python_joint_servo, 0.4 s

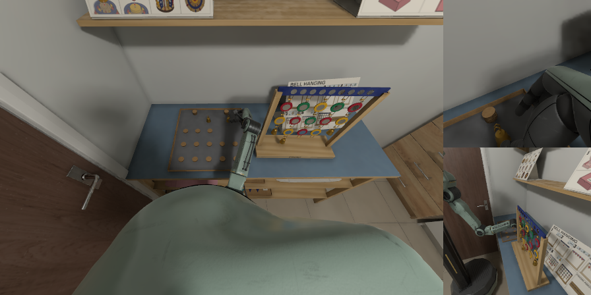R joints 37 20 90 24 -58 34, 701 -314 867, 62 39 -68, 54 -84 0, 28, tips 20 24 148, 19 89 150, 8 53 90, -13 49 79. Torso joints 583. Base. Camera 96 -23 1549, 51 -18 -84, -33 -94 0
arm.servo_j([0.654, 0.345, 1.579, 0.414, -1.013, 0.594])
arm.gripper.move(0.028)
arm.move_thumb(0.020, 0.024, 0.148)
arm.move_index(0.019, 0.089, 0.150)
arm.move_middle(0.008, 0.053, 0.090)
arm.move_ring(-0.013, 0.049, 0.079)
torso.move(0.583)
base.move(0.000, 0.000, 0.000)

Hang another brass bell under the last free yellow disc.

arm.servo_j([0.637, 0.349, 1.539, 0.404, -0.970, 0.598])
arm.gripper.move(0.026)
arm.move_thumb(0.020, 0.026, 0.148)
arm.move_index(0.019, 0.087, 0.150)
